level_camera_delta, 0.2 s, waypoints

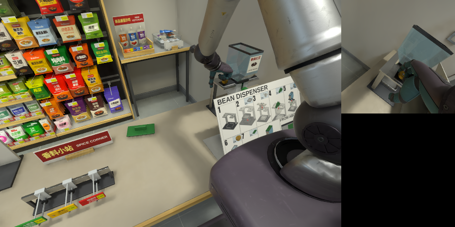R 207 387 700, 4 98 19, 84 -14 52, 45, tips 15 7 125, 16 92 125, 6 44 74, -10 40 66, -21 39 60. Base. Camera 1419, -4 63 77, 100 6 0

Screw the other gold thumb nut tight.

R508500494500502500499t500500500i497498500m500500499r500501499l500500500 B499500500
